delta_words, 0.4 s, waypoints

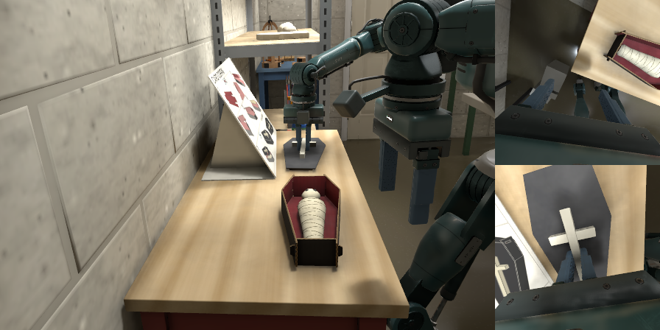R 145 368 1104, -1 100 -1, 98 1 -18, 13. L 188 232 465, 0 100 1, -6 -1 100, 85. Base. Camera 1192, -2 35 93, 100 5 0

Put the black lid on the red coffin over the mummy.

R up 50 near 16 tipaway 0 close 3 B500500500
